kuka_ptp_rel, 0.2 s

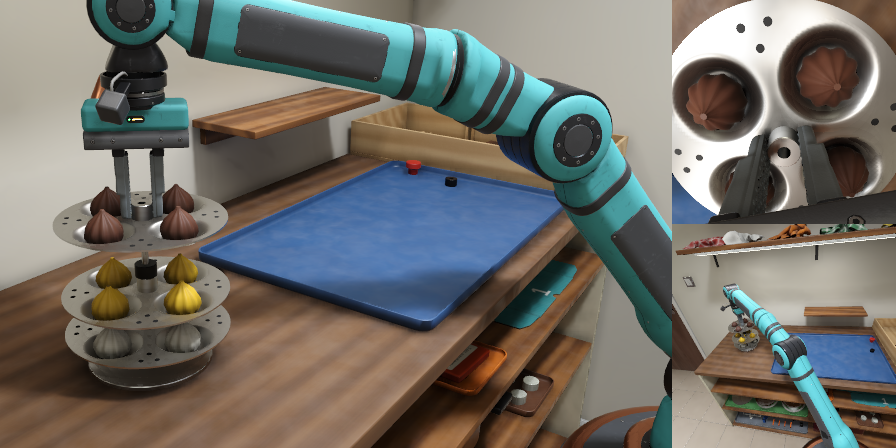R joints -60 36 42 0 101 94, 524 795 200, 0 0 -100, 56 83 0, 23. Camera -189 1239 492, 63 -69 -35, -73 -69 3

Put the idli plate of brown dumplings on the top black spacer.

PTP_REL {A1 -0.04, A2 -0.45, A3 2.06, A4 0.00, A5 -1.60, A6 0.04}
GRIP(13.7)
